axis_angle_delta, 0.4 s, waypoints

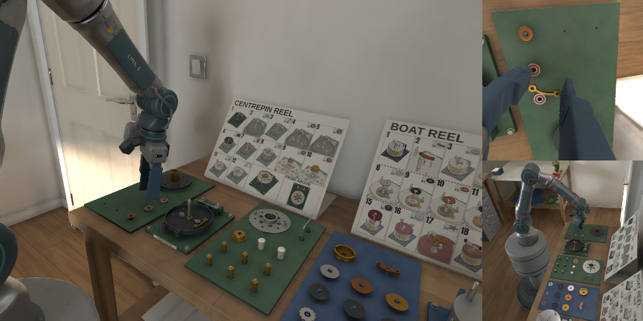R 373 -268 55, 8 16 -98, 97 21 11, 46. Base. Camera -368 -244 431, 86 -35 -37, -35 -93 7

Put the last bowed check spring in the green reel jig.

position: -3.6 -1.7 0.4; rotation: 0.00 0.01 1.00 30.5; gripper: 4.4
base: 0.0 0.0 0.0
